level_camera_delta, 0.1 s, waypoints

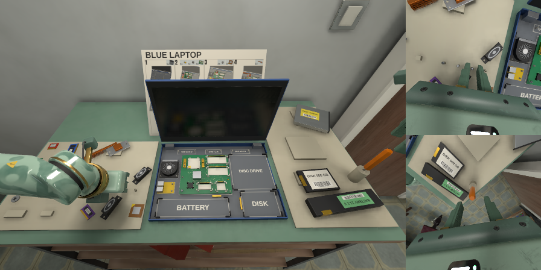R 471 318 278, 0 100 1, 49 -1 87, 48. L -235 462 237, 0 91 40, 100 0 0, 16. Base. Head -1 47. Camera 508, 0 73 68, 100 0 0

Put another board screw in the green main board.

R500500500 L500511501500499500500 B500500500 E495503
